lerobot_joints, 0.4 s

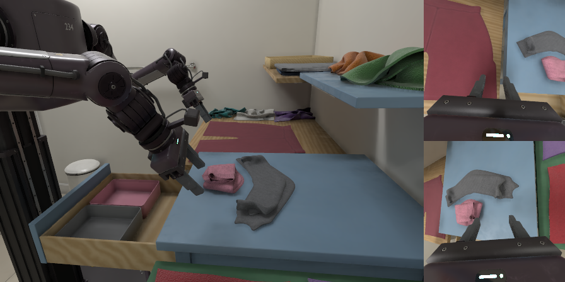R joints 73 66 -88 117 -43 -15 130, 511 -161 251, 45 39 -80, 10 -92 -39, 65. L joints -8 50 15 124 -78 -36 104, 458 315 259, 54 -11 -83, 0 -99 13, 40. Torso joints 722. Base. Camera 620 -658 510, -14 93 -33, 99 14 -4
{"right_j1.pos": 73.4, "right_j2.pos": 66.3, "right_j3.pos": -88.5, "right_j4.pos": 116.9, "right_j5.pos": -43.1, "right_j6.pos": -15.1, "right_j7.pos": 130.2, "right_grip.pos": 59, "left_j1.pos": -8.0, "left_j2.pos": 50.2, "left_j3.pos": 15.0, "left_j4.pos": 124.4, "left_j5.pos": -78.4, "left_j6.pos": -35.7, "left_j7.pos": 103.8, "left_grip.pos": 36, "t1.pos": 721.8, "forward.pos": 0.0, "left.pos": 0.0, "turn_left.pos": 0.0}

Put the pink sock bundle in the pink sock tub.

{"right_j1.pos": 78.4, "right_j2.pos": 57.4, "right_j3.pos": -90.4, "right_j4.pos": 110.0, "right_j5.pos": -50.3, "right_j6.pos": -8.7, "right_j7.pos": 120.6, "right_grip.pos": 64, "left_j1.pos": -8.3, "left_j2.pos": 50.1, "left_j3.pos": 15.1, "left_j4.pos": 124.4, "left_j5.pos": -78.2, "left_j6.pos": -35.8, "left_j7.pos": 103.5, "left_grip.pos": 36, "t1.pos": 722.8, "forward.pos": 0.0, "left.pos": 0.0, "turn_left.pos": 0.0}
